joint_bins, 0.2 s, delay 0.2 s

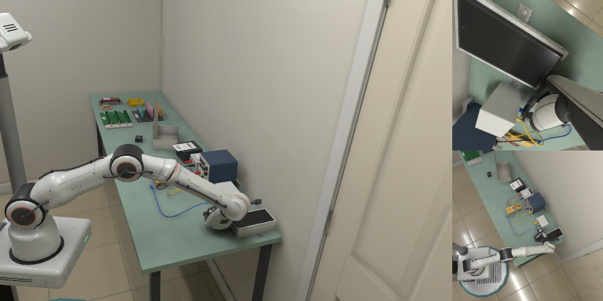R joints -9 56 64 19 95 36, 674 341 55, -32 94 -9, -5 -11 -99, 0, tips 22 62 175, 23 84 177, 9 64 89, -14 61 80, -31 59 73. Torso joints 459. Base. Camera 654 -966 962, 3 90 -44, 100 1 9

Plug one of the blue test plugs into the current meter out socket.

128 130 124 127 129 129 0 128 128 128 128 128 128 128 128 128 128 128 128 128 128 128 128 128 128 128
